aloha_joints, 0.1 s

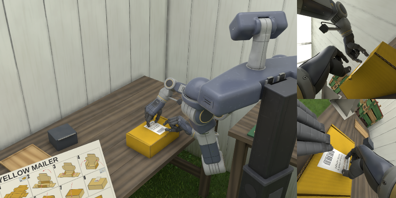R joints -27 50 8 43 29 -78 -82, 550 114 894, 14 4 -99, -14 99 2, 24, tips 9 20 124, 15 74 125, 6 43 74, -10 40 66, -21 39 60. L joints -94 20 60 60 57 87 -85, 458 86 916, 57 72 -39, -45 -11 -88, 5, tips 14 -32 124, 15 -61 126, 6 -44 74, -10 -40 66, -22 -39 60. Torso joints 648. Base. Camera -716 907 1904, 74 -45 -50, -52 -86 0
[-1.636, 0.342, 1.054, 1.040, 1.002, 1.522, -1.481, 0.06, 0.014, -0.032, 0.124, 0.015, -0.061, 0.126, 0.006, -0.044, 0.074, -0.010, -0.040, 0.066, -0.022, -0.039, 0.060, -0.468, 0.878, 0.148, 0.752, 0.514, -1.363, -1.439, 0.25, 0.009, 0.020, 0.124, 0.015, 0.074, 0.125, 0.006, 0.043, 0.074, -0.010, 0.040, 0.066, -0.021, 0.039, 0.060, 0.648, 0.000, 0.000, 0.000]

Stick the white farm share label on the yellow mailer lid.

[-1.631, 0.343, 1.054, 1.039, 1.000, 1.516, -1.481, 0.06, 0.014, -0.032, 0.124, 0.015, -0.061, 0.126, 0.006, -0.044, 0.074, -0.010, -0.040, 0.066, -0.021, -0.039, 0.059, -0.462, 0.878, 0.152, 0.708, 0.516, -1.336, -1.469, 0.28, 0.006, 0.018, 0.123, 0.015, 0.075, 0.126, 0.006, 0.043, 0.074, -0.010, 0.040, 0.066, -0.021, 0.039, 0.060, 0.648, 0.000, 0.000, 0.000]
